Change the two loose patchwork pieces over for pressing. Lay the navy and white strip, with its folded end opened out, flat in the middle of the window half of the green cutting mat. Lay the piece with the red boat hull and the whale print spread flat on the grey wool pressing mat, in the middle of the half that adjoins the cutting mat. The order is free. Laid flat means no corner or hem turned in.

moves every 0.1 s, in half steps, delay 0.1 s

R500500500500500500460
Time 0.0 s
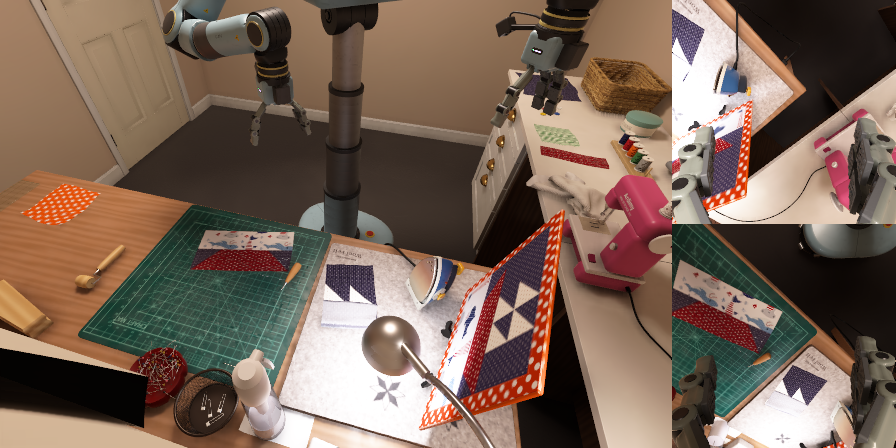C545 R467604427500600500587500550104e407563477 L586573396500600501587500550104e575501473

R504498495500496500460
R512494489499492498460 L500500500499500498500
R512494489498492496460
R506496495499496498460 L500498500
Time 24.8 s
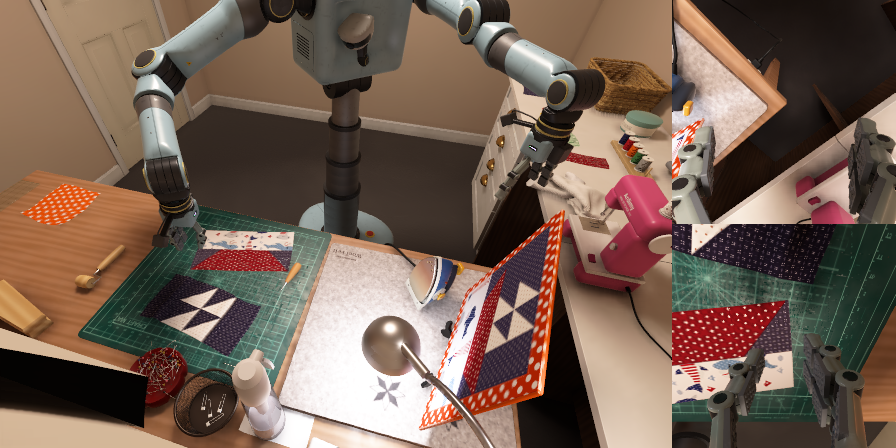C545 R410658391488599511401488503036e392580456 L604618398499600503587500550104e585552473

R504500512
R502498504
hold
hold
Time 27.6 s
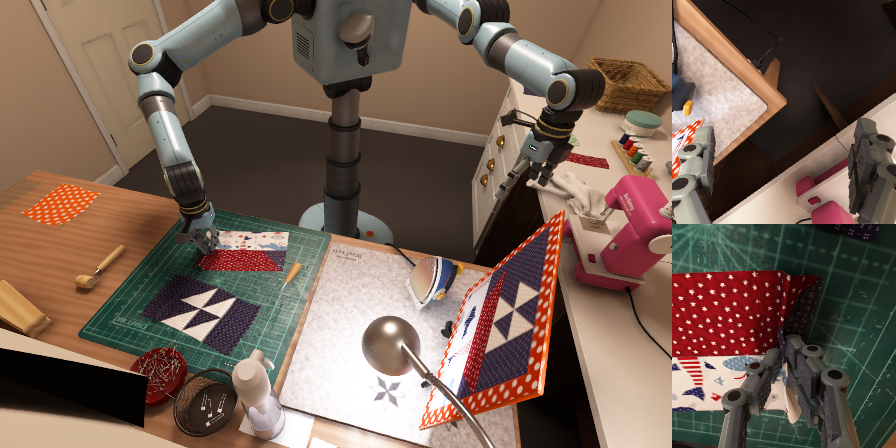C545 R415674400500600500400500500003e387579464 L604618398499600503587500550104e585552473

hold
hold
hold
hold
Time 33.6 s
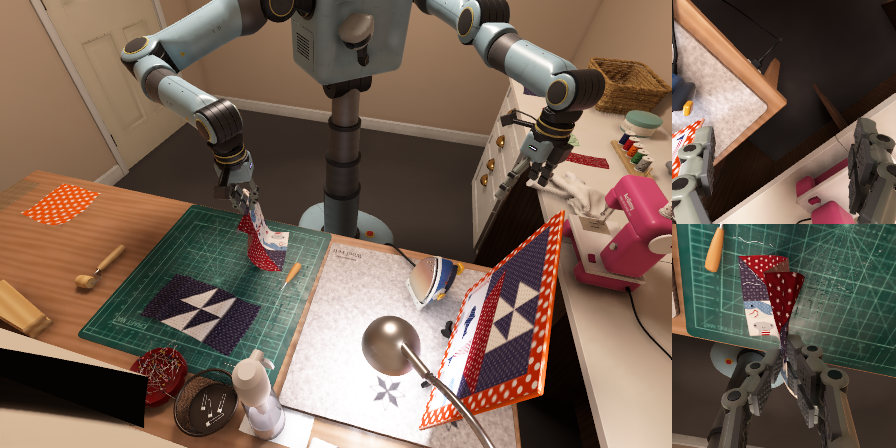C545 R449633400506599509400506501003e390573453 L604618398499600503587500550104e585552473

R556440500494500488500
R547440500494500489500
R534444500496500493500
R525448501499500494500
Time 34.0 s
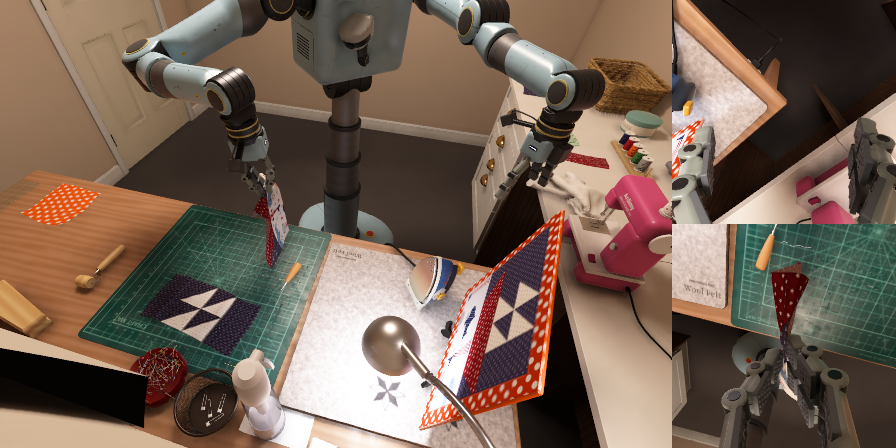C545 R460620400513599504401513500003e393573450 L604618398499600503587500550104e585552473

R518456500
R509466500
R504476500499500498500
R503484501
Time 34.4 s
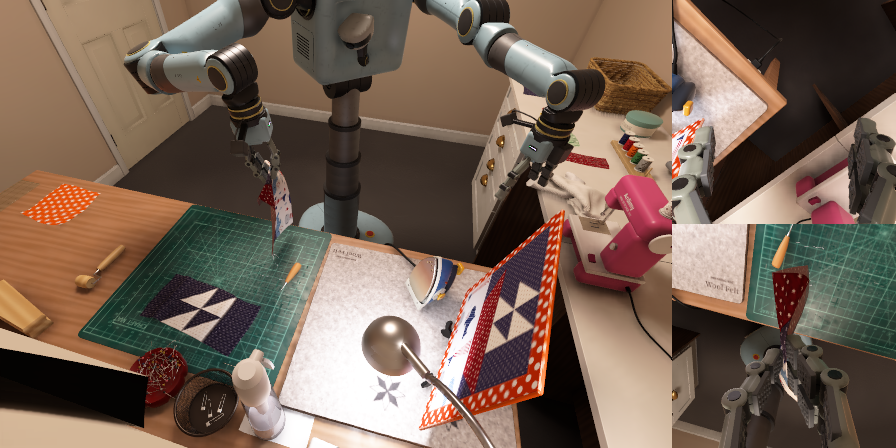C545 R463611400515599504401515500003e395573447 L604618398499600503587500550104e585552473

hold
hold
R500500500
hold
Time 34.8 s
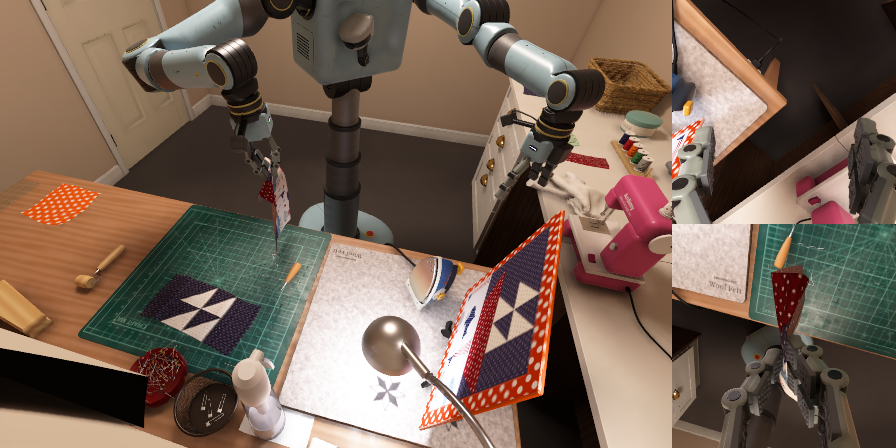C545 R464610400516599503401516500003e394572446 L604618398499600503587500550104e585552473

hold
hold
hold
hold
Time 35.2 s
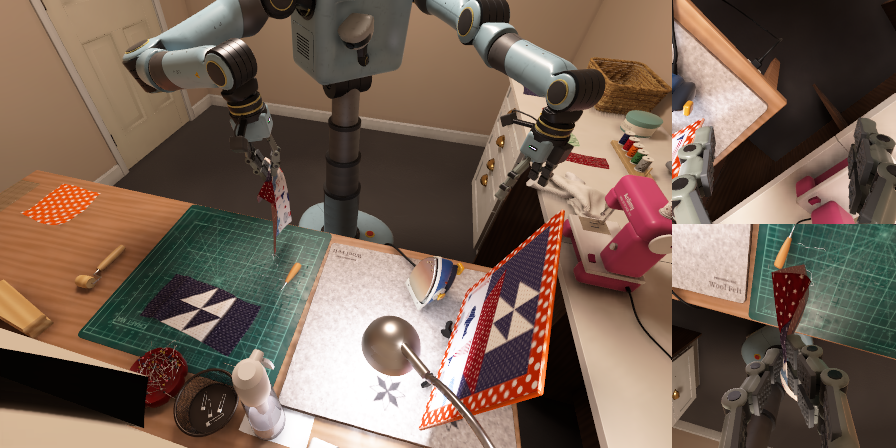C545 R464610400516599503401516500003e395572446 L604618398499600503587500550104e585552473

hold
hold
hold
hold
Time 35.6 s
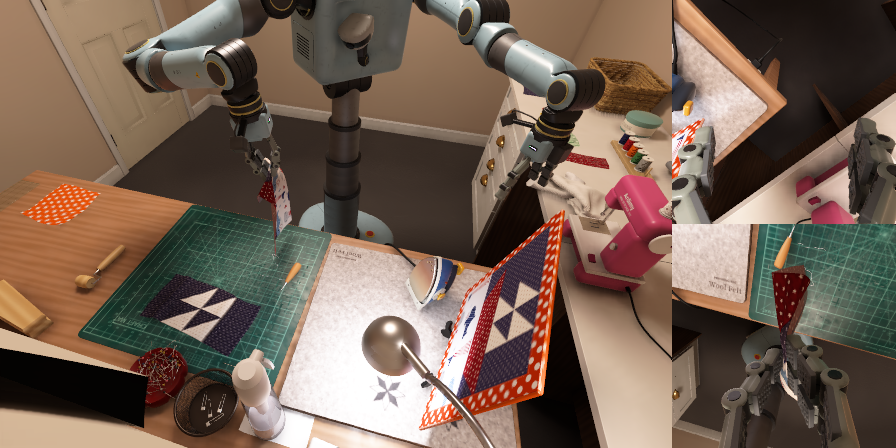C545 R464610400516599503401516500003e395572446 L604618398499600503587500550104e585552473

hold
R502498495500506500500
R505500488499510498500
R509500478496518497500
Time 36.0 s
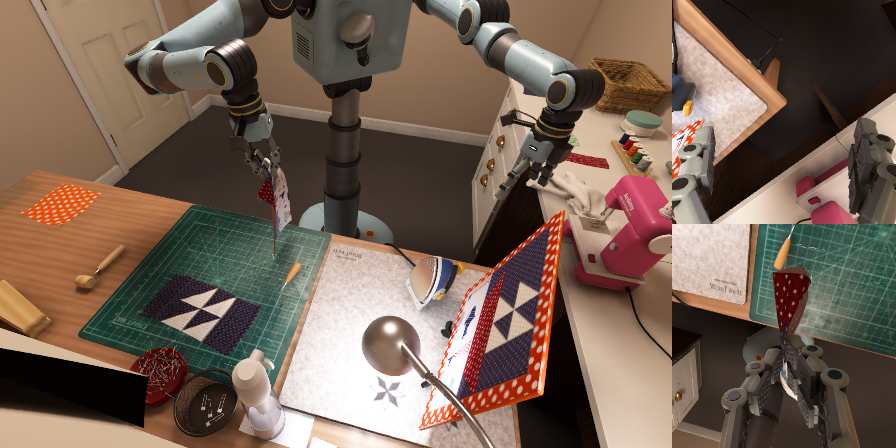C545 R464610399516599503401516503003e395573446 L604618398499600503587500550104e585552473

R511500465495528496500
R518502452495536496500
R523502441493544495500
R528502427493554495500
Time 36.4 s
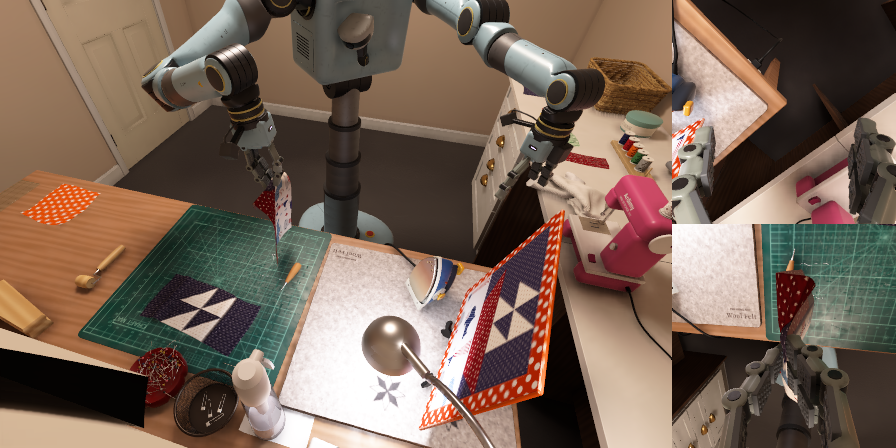C545 R467610390519598496405520524003e402582444 L604618398499600503587500550104e585552473

R529502417493562495500
R535502407492568493500
R538502399492572493500
R539504397492572493500
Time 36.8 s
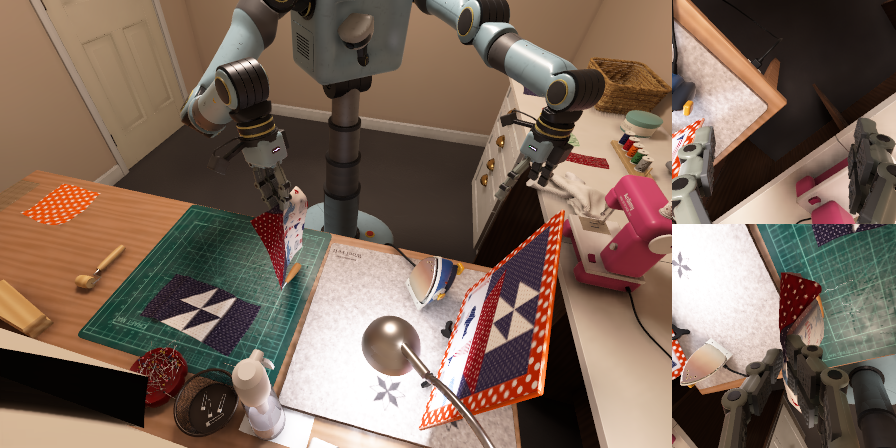C545 R474611371519597482428526564003e421595438 L604618398499600503587500550104e585552473

R541504396490568494500
R539504397489566497500
R539504397489562497500
R539504397487558496500
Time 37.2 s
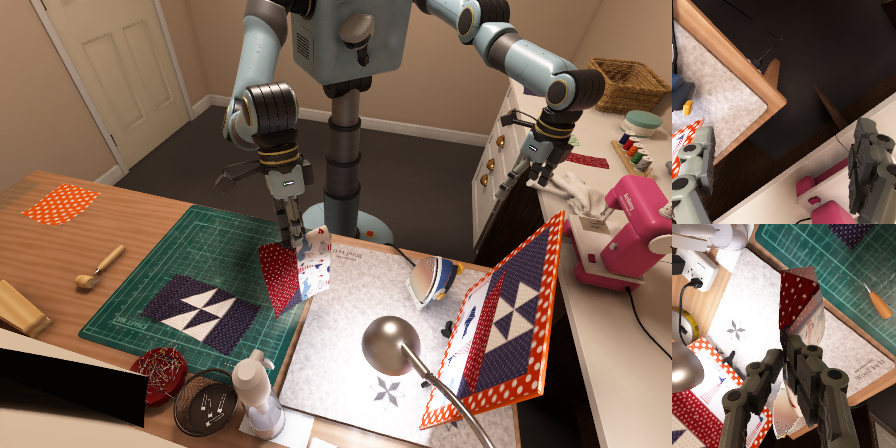C545 R483612348511595470469532589003e446598430 L604618398499600503587500550104e585552473

R538504399487554496500
R534502408486548494500
R529502417486542494500
R525502431488534495500
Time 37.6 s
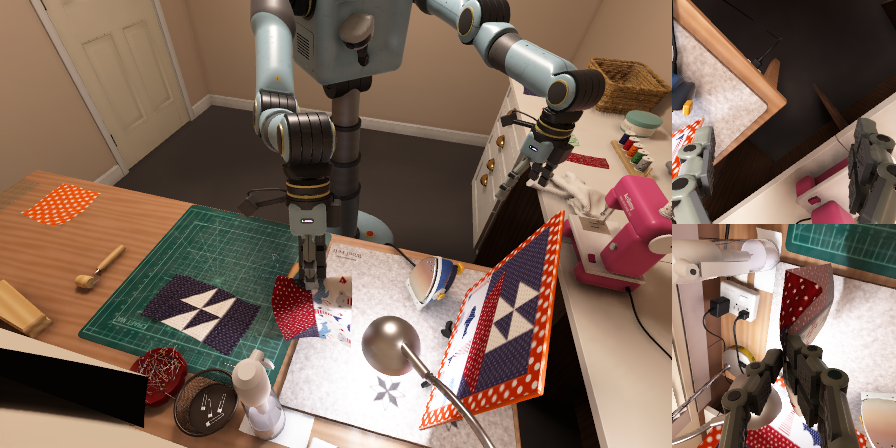C545 R491613327502592460506540592003e466589423 L604618398499600503587500550104e585552473

R523504443488528495500
R517508460491522496500
R517512476494516497500
R514516493499510498500
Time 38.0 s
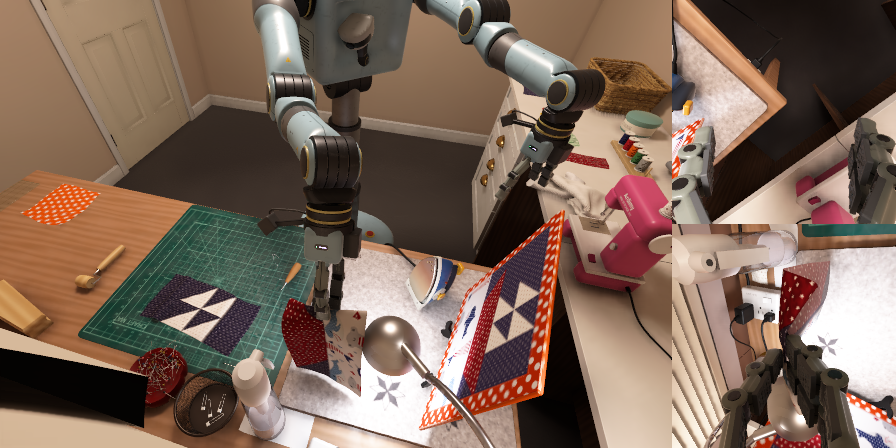C545 R496615316497589455525544586003e476576418 L604618398499600503587500550104e585552473

R514522509503506501500
R515526521505504502500
R516532530510502502500
R519536537512500501500
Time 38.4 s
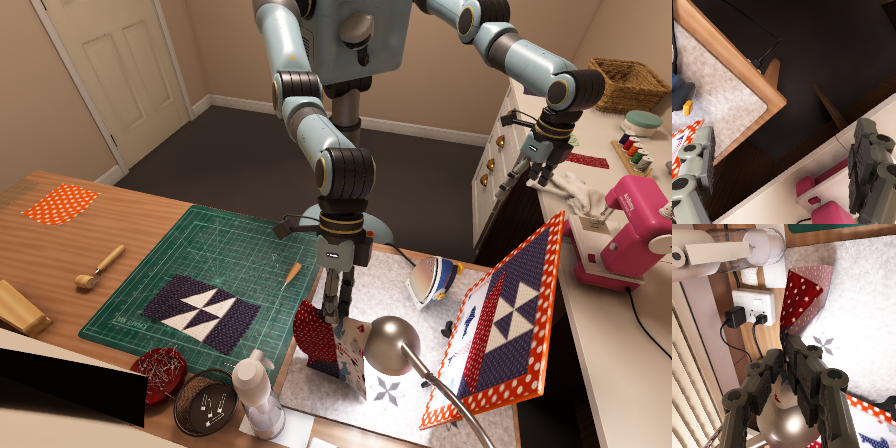C545 R500621319494591458528541587003e479575418 L604618398499600503587500550104e585552473

R523542544513500500500
R523544549514500502500
R524546551516500501500
R523548553515500499500
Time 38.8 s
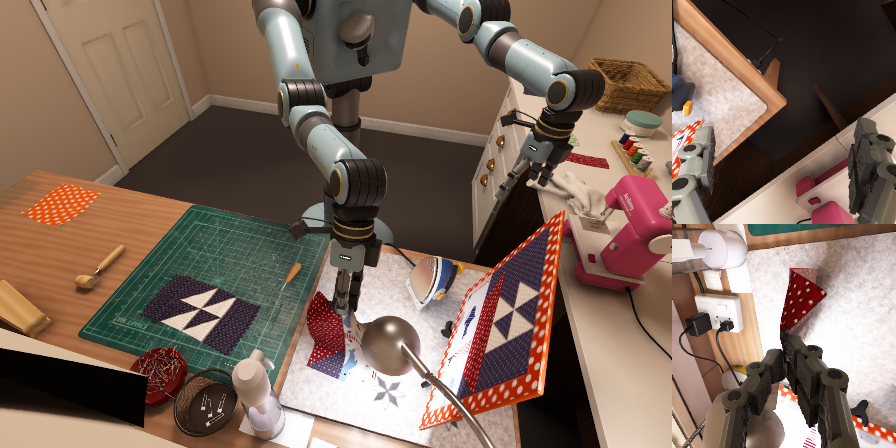C545 R505630329493595468528533590003e481581421 L604618398499600503587500550104e585551473

R522548556514500497500 Le502510499
R521550559514500497500
R521550559514500497500
R521550559516500496500
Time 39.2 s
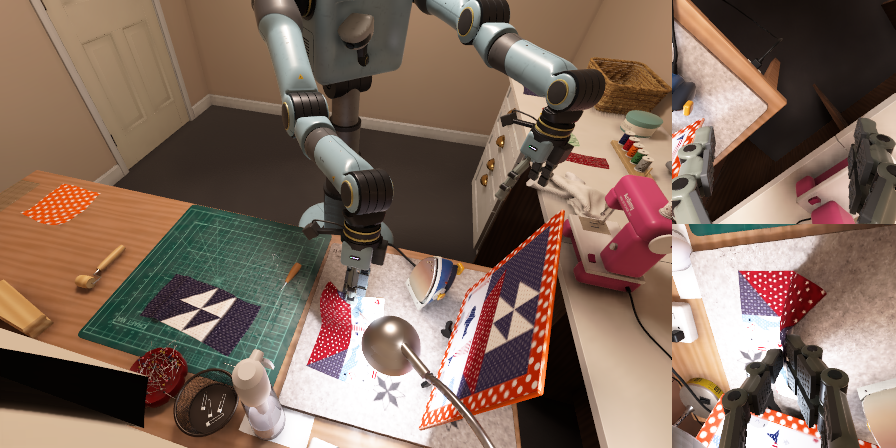C545 R509641341495598478528522593003e482589426 L604618398499600503587500550104e585552473

R519552558516500496500
R519552558514500497500
R519550558512500496500
R519546553512500496500
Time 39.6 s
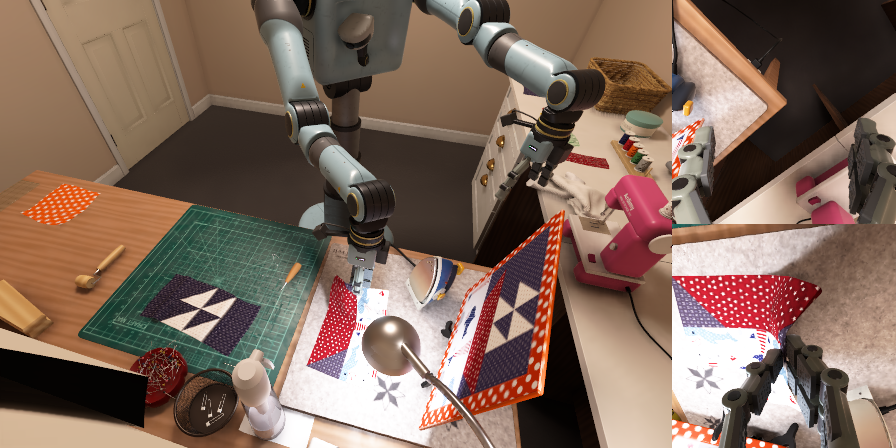C545 R514653354497599489529511595003e483597432 L604618398499600503587500550104e585552473

R517542550512500496500
R513536543510500497500
R509530536508500498500
R509522527
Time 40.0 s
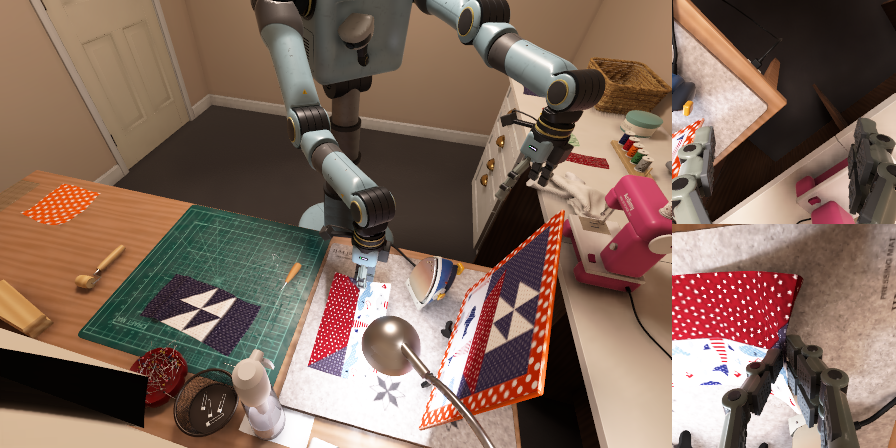C545 R517662364499600497529503596003e483603437 L604618398499600503587500550104e585552473

R507518523504500498500
R506512515
R502508508502500499500
R500512500
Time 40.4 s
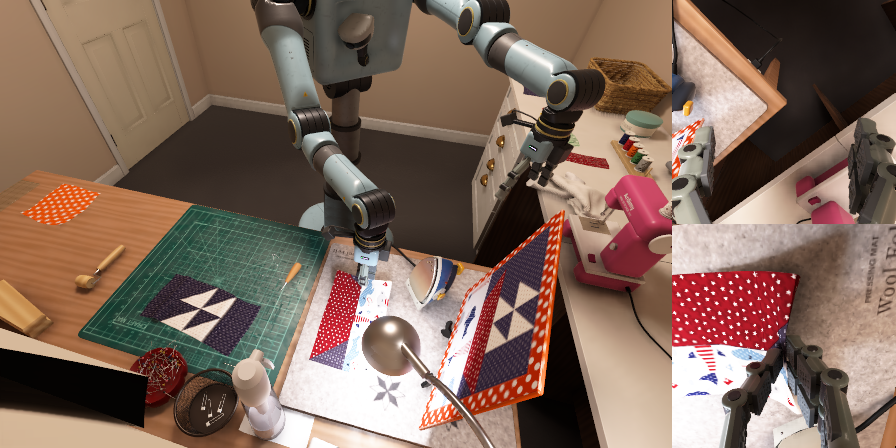C545 R518665368500600499529501596003e483605440 L604618398499600503587500550104e585552473

R496518493
R494518485
R494518485
R497516490
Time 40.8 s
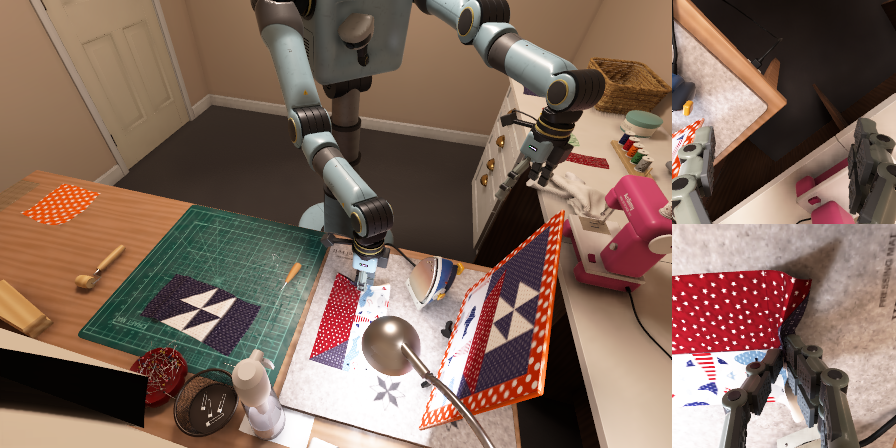C545 R518669366500600499529500596003e483603438 L604618398499600503587500550104e585552473

R497512495
hold
R498504501
hold
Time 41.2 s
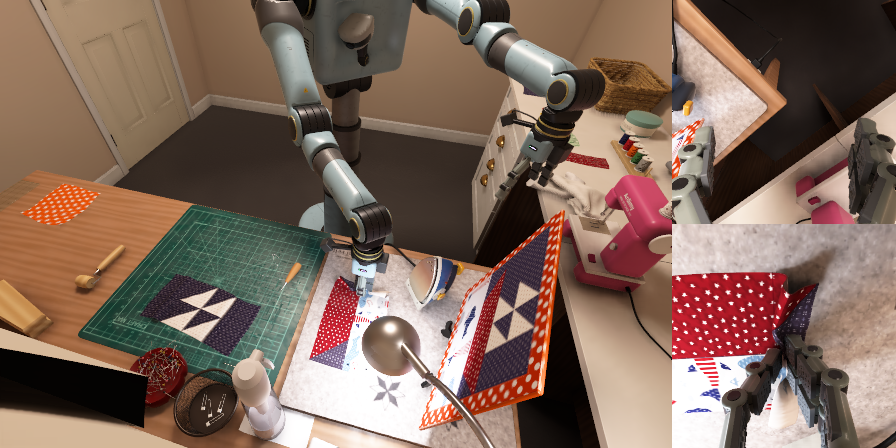C545 R517671365501600499529501596004e484601436 L604618398499600503587500550104e585552473

hold
hold
R501504506
R502504512500500500532
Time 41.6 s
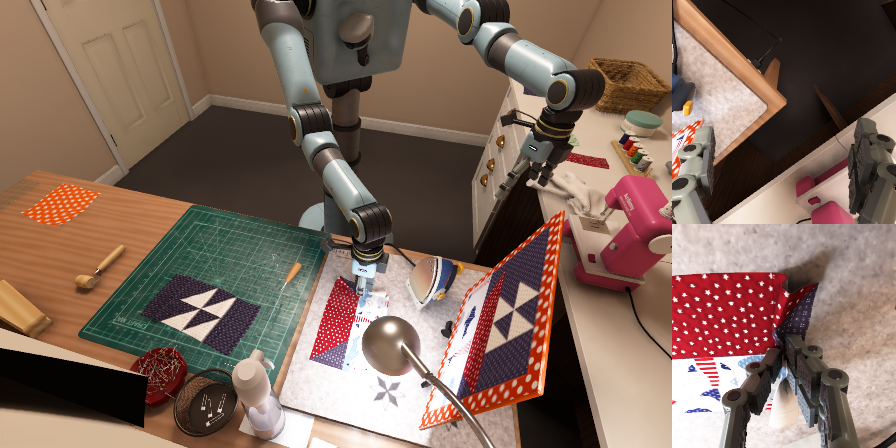C545 R517671365501600499529501596004e484601436 L604618398499600503587500550104e585552473

R504504516
R504502516
R504504516
R504504516
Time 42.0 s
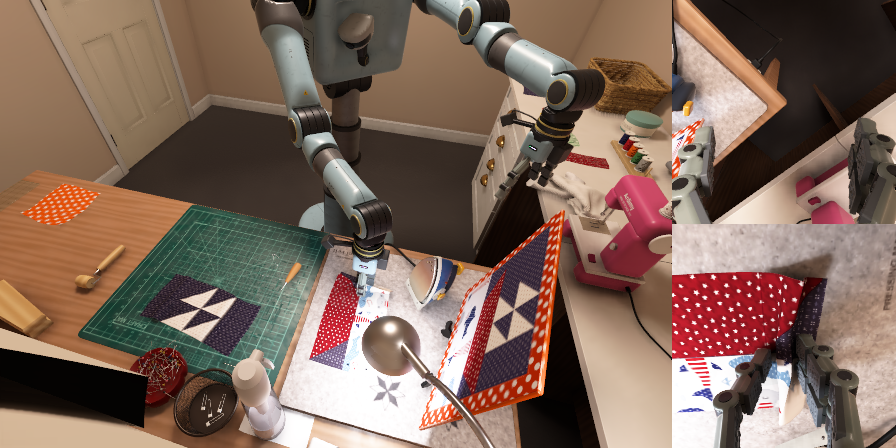C545 R518671367501600499529501596031e483604438 L604618398499600503587500550104e585552473

R505502513491500505500
R505500513480500508500
R506498520477500507500
R507498526479500507500
